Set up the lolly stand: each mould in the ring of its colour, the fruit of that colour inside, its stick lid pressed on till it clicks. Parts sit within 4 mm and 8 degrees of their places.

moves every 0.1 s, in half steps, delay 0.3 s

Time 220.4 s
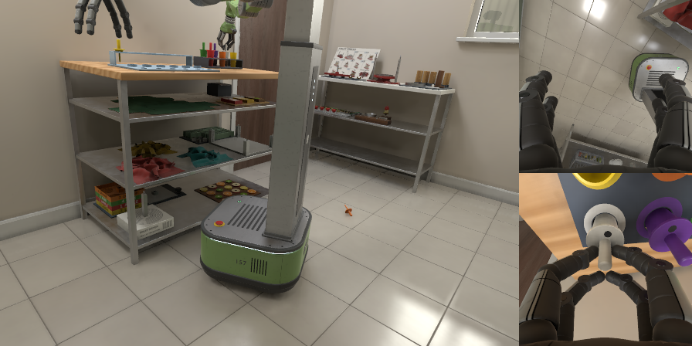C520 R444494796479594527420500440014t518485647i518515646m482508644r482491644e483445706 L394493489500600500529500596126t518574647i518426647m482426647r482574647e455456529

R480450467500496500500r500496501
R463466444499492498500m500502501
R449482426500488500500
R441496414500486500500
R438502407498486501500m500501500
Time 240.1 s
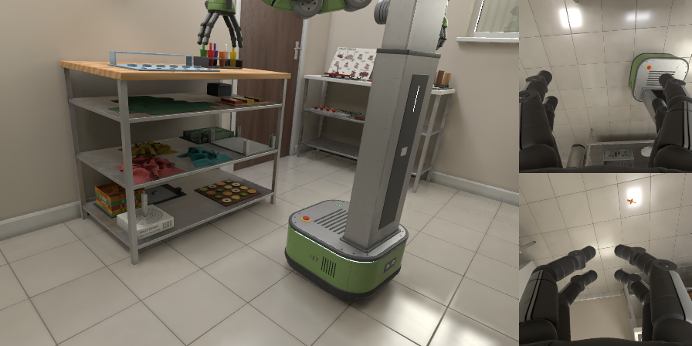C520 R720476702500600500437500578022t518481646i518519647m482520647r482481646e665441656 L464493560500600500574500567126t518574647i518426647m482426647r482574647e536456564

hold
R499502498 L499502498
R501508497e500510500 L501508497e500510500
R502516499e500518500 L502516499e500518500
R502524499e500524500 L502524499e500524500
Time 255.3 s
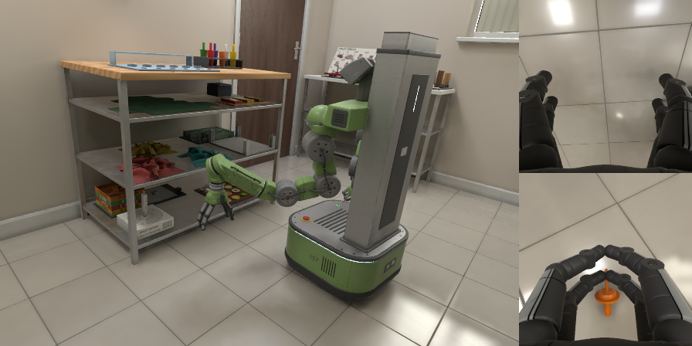C520 R659714746478575562594500534000t519493646i518506646m482506646r482493646e641645641 L464670560500600500574500567126t518574647i518426647m482426647r482574647e536634564

R503512501498500501500e501514502
R503526501e502516506
R502536499
R503534501
R500534500r500504499
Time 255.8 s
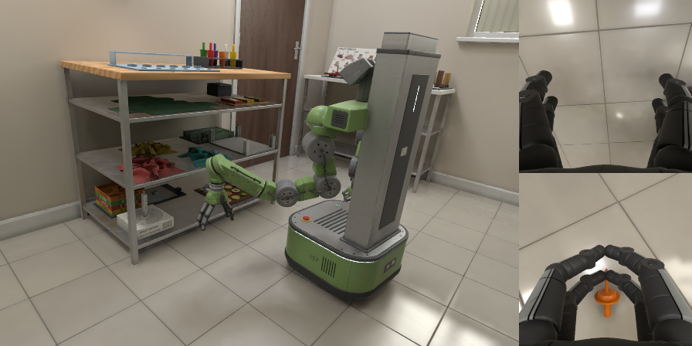C520 R659716747477576561594500534000t519493646i518506646m482506646r482493646e641646641 L464670560500600500574500567126t518574647i518426647m482426647r482574647e536634564

R501524502i500497499
R497518508
R496514515
R494514516r500502499
R494516516
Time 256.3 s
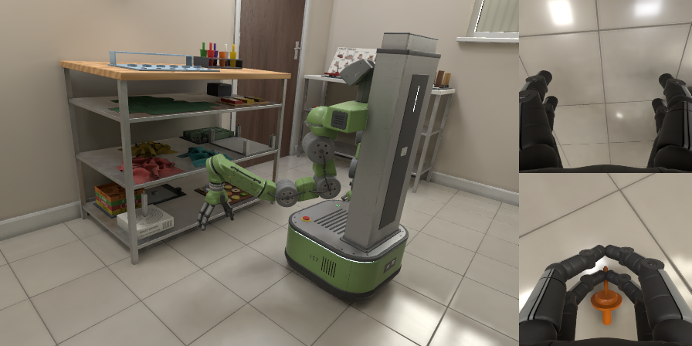C520 R659724747477576561594500534000t519493646i518506646m482506646r482494646e642649644 L464670560500600500574500567126t518574647i518426647m482426647r482574647e536634564

R494516516m500498499r500502499
R495516513r500501499
R497514508m500499499
R499512507r500500499
R497510503m500499499r500501499
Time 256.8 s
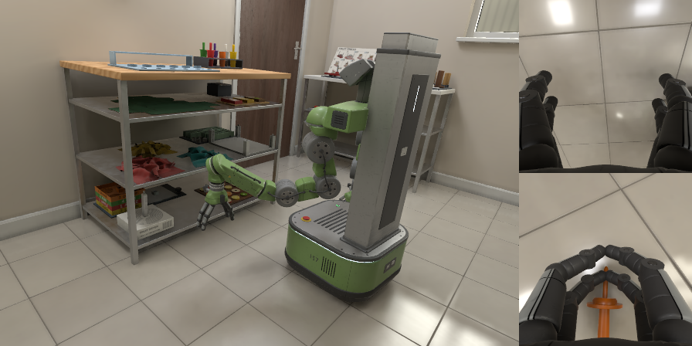C520 R658728751477576561594500534000t519493646i518506646m482506646r482494645e644650648 L464670560500600500574500567126t518574647i518426647m482426647r482574647e536634564

R497506503
R499502503
hold
Rm500498499
Rr500502499
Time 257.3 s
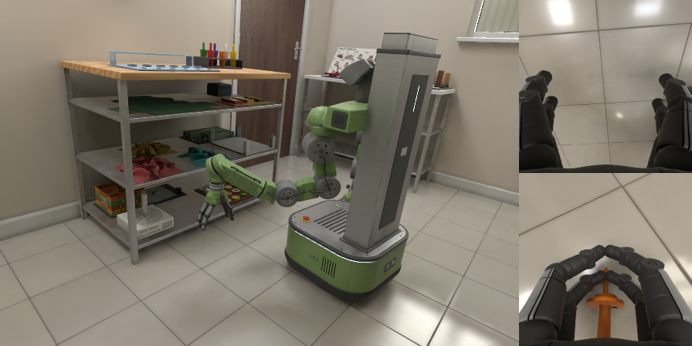C520 R657731753477576561594500534000t519493646i518506646m482507646r482493645e644651650 L464670560500600500574500567126t518574647i518426647m482426647r482574647e536634564

R500496500t500502499
R500480500500502500500t500498499i500501499m500502500r500498500
R501460497t500490500i500510500m500509501r500491501
R505448487t500485500i500515500m500514501r500487501
R509450475500502500500t500488501i500514501
R512460462i500508501r500493501
R514470452500502500500t500499500m500502500
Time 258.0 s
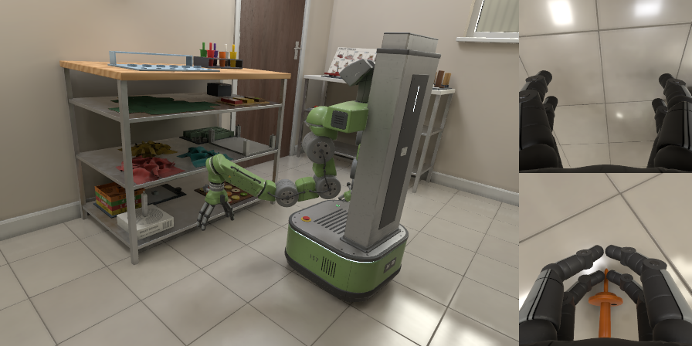C520 R657726752478576561594500534006t519488646i518510646m482511646r482489646e644650649 L464670560500600500574500567126t518574647i518426647m482426647r482574647e536634564

R516484445t500501500i500500501
R517494443500502500500i500499500r500501500
R517506443m500499500r500501500
R516518445500502500500
R515532454t500501500
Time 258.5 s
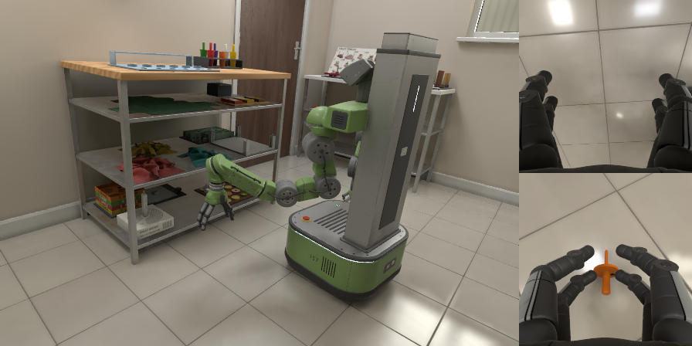C520 R661717740479576562595500532025t519480646i518521647m482520646r482480647e640647638 L464670560500600500574500567126t518574647i518426647m482426647r482574647e536634564

R512542462500502500500
R508544477i500498500m500499500r500501500
R502538490500502500500
R501522497
R499508498
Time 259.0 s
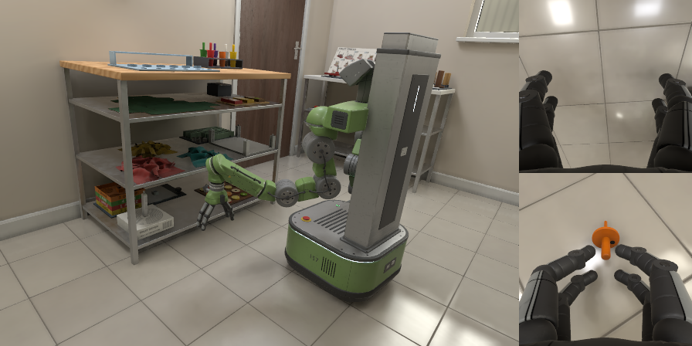C520 R665725728480576562595500530023t519481646i518520647m482519646r482481647e636648631 L464670560500600500574500567126t518574647i518426647m482426647r482574647e536634564

hold
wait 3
R501500502
R499500503
hold
R500500500
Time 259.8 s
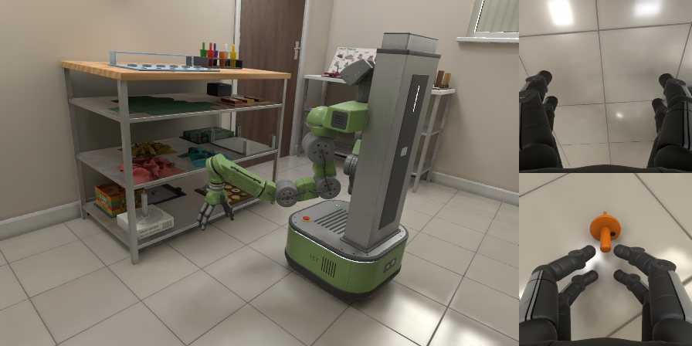C520 R665729727481576562596500529021t519481646i518518647m482518646r482482647e636650631 L464670560500600500574500567126t518574647i518426647m482426647r482574647e536634564

hold
hold
R498506505497500499500
R497512512495500498500
R497514514495500498500
R498512512496500500500
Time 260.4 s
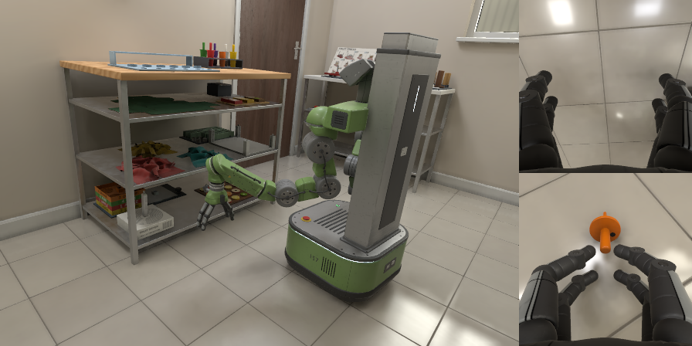C520 R665729728481576562596500529021t519481646i518518647m482518646r482482647e637650632 L464670560500600500574500567126t518574647i518426647m482426647r482574647e536634564

R497510508496500500500
R499504507
hold
R500500500
hold
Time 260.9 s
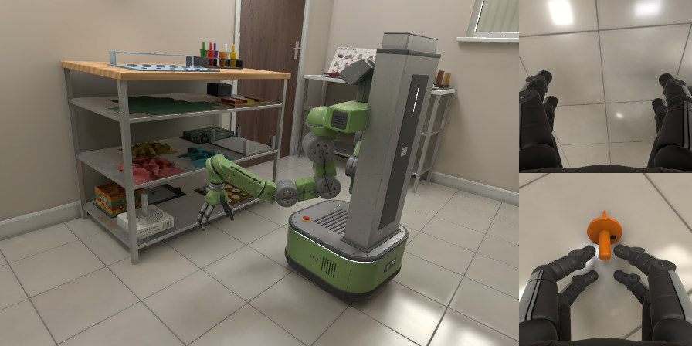C520 R664733731482579559596500529021t519481646i518518647m482518646r482482647e639650635 L464670560500600500574500567126t518574647i518426647m482426647r482574647e536634564

hold
R501500502t500502501i500496500m500498500r500503500
R500500504t500504501i500494500m500495500r500505500
R499500503r500505500
Rt500506500i500494500m500495500r500505500
Rt500506500m500495500r500505500
Rt500502499i500497499m500499500r500501500
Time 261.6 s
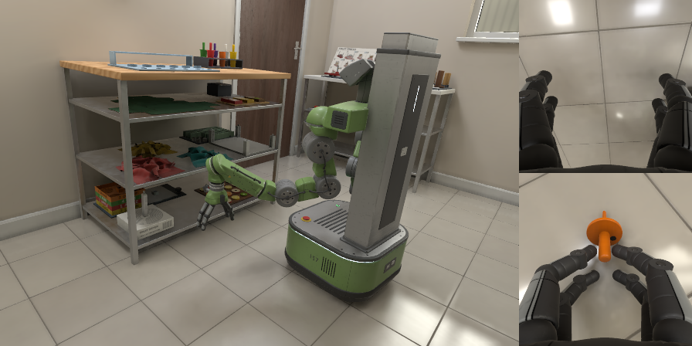C520 R664733731482579559596500529015t519483647i518515647m482516646r482485647e639650635 L464670560500600500574500567126t518574647i518426647m482426647r482574647e536634564

Rt500504498i500491496m500496498r500505498
Rt500507496i500486494m500492496r500508496
Ri500488494
Rt500509497m500494498r500506498
Ri500488496
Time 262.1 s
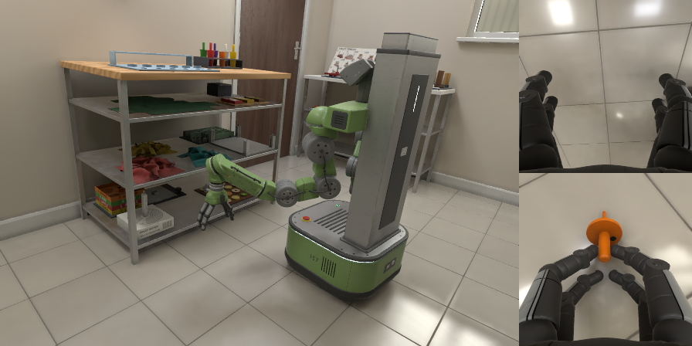C520 R664733731482579559596500529011t519486647i518512647m482511646r482490646e639650635 L464670560500600500574500567126t518574647i518426647m482426647r482574647e536634564

R500492500
R500482500
R500470500
R500464500
R501458502
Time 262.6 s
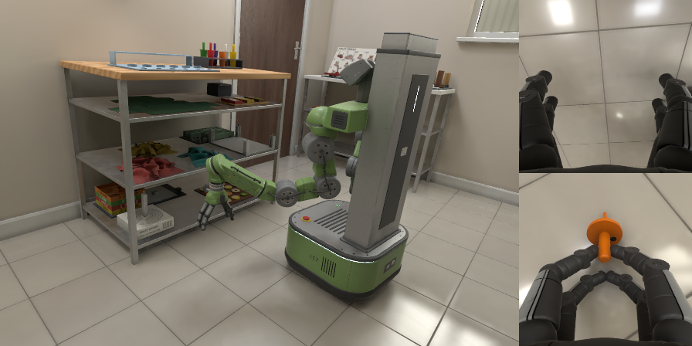C520 R664731731482579559596500529010t519486647i518512647m482507644r482494645e639650635 L464670560500600500574500567126t518574647i518426647m482426647r482574647e536634564

R500460500
R500474500
hold
hold
hold
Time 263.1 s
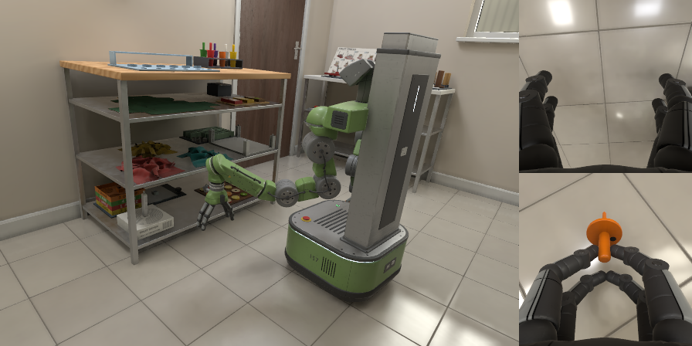C520 R664722731482579559596500529010t519486647i518512647m482507644r482494645e637647633 L464670560500600500574500567126t518574647i518426647m482426647r482574647e536634564

R503494507505504502500
R506486515511508504500
R509476527517514504500
R512470534522518506500
R514466542525520509500
R517462545527522508500
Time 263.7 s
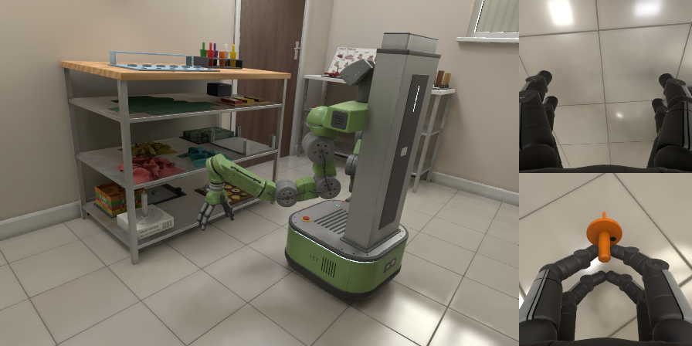C520 R665719734483575563597500525010t519486647i518512647m482507644r482494645e637647632 L464670560500600500574500567126t518574647i518426647m482426647r482574647e536634564

R516458548529524507500
R516458548528524510500
R516456548529524512500
R516456548529526512500
R513456546527526512500
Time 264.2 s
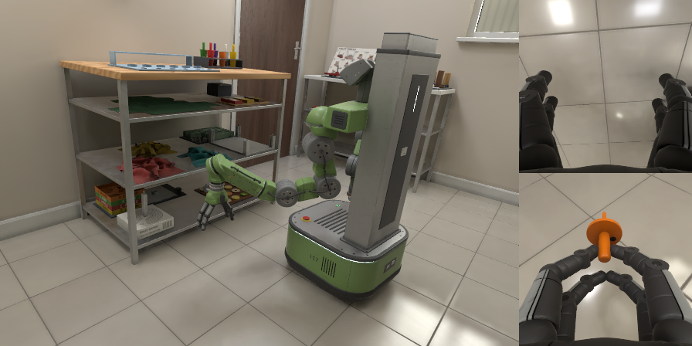C520 R669710745492559580600503508010t519486647i518512647m482507644r482494645e637649632 L464670560500600500574500567126t518574647i518426647m482426647r482574647e536634564

R513456545527526512500
R512456543525526513500
R512456543523526514500
R511456541522528515500
R509456537522528517500
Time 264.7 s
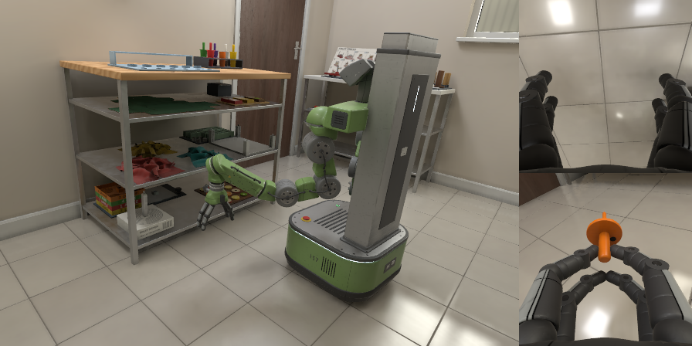C520 R673698758507537593598515487010t519486647i518512647m482507644r482494645e638651634 L464670560500600500574500567126t518574647i518426647m482426647r482574647e536634564

R507454536520528517500
R506456534519528518500
R504456531518528521500
R506458528516528522500
R504460524514528522500
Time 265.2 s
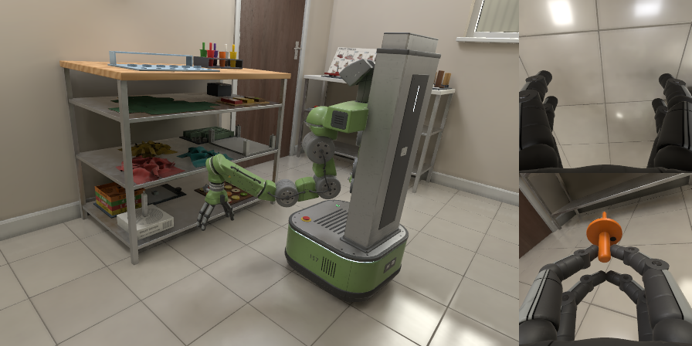C520 R677685770529520594587535466010t519486647i518512647m482507644r482494645e639646642 L464670560500600500574500567126t518574647i518426647m482426647r482574647e536634564

R502462521515526524500
R502462519513526525500
R501464517509526527500
R497464514507526527500e493476529
R498466512508524529500e492486523
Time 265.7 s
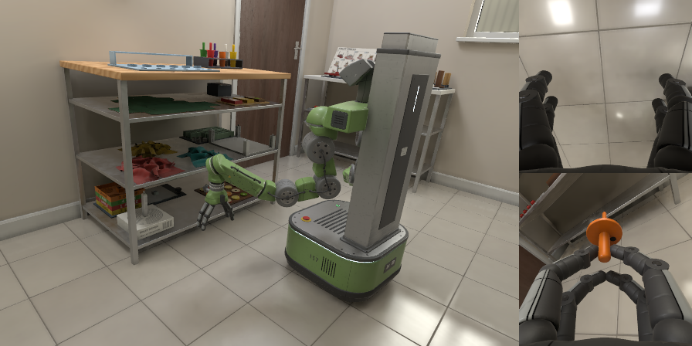C520 R678675776546515587569556454010t519486647i518512647m482507644r482494645e639639650 L464670560500600500574500567126t518574647i518426647m482426647r482574647e536634564

R498468510506524530500e494488522
R497468508506522530500e494488522
R496468506504522531500e496484521
R497468503504520531500e495484519
R496470500503520532500e497486519
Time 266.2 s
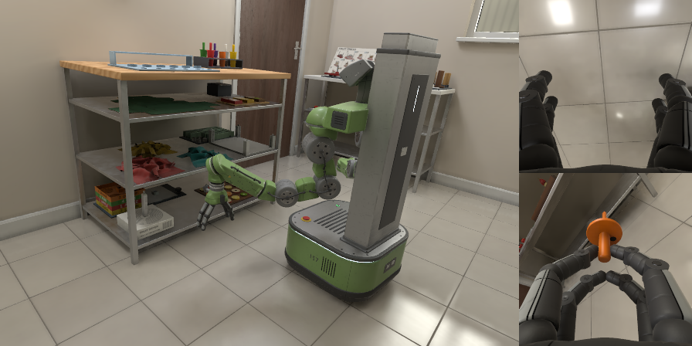C520 R678666779561523576540574446010t519486647i518512647m482507644r482494645e637633657 L464670560500600500574500567126t518574647i518426647m482426647r482574647e536634564

R495472498503520533500
R495472498503518533500
R494472496502518534500
R493476494500516535500
R494474492501514537500
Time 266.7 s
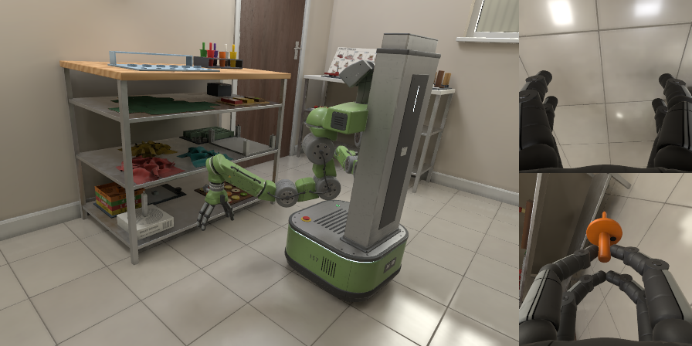C520 R677659780565539565506583444010t519486647i518512647m482507644r482494645e636629662 L464670560500600500574500567126t518574647i518426647m482426647r482574647e536634564

R493474490501514537500
R493476488500514535500
R492478486498512536500
R491478484499510538500
R492478482499510538500
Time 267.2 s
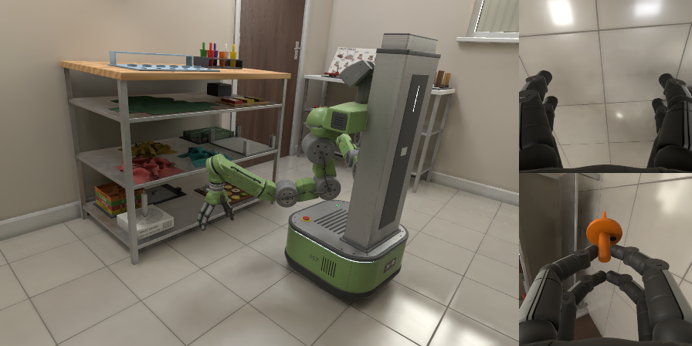C520 R675653778558559556471580447010t519486647i518512647m482507644r482494645e637622666 L464670560500600500574500567126t518574647i518426647m482426647r482574647e536634564

R490478482499510538500
R490480481497508538500
R488482477494506537500
R489482474494506537500
R489482474497506538500
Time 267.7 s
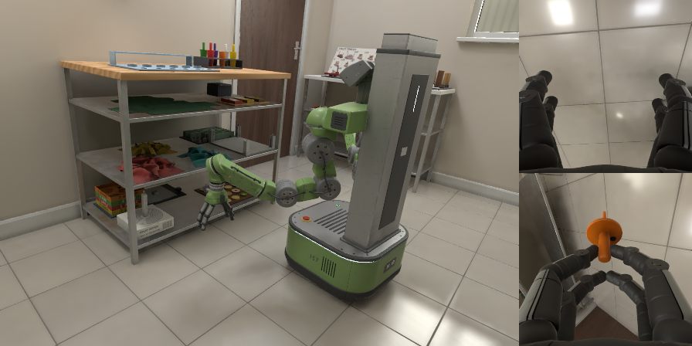C520 R671647773538578550438561451010t519486647i518512647m482507644r482494645e641617667 L464670560500600500574500567126t518574647i518426647m482426647r482574647e536634564

R488484472495504539500
R487484471494502537500
R487484469494502537500
R487486469492502538500
R487488471493502534500
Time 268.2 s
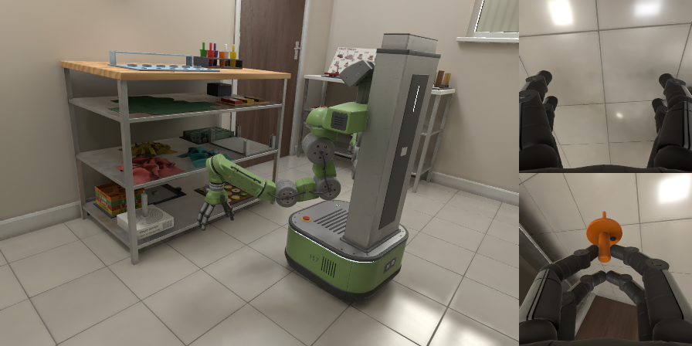C520 R667644766513588546420537452010t519486647i518512647m482507644r482494645e644616668 L464670560500600500574500567126t518574647i518426647m482426647r482574647e536634564

R489490474493502529500
R491494480494500522500
R494496485496500517500
hold
hold
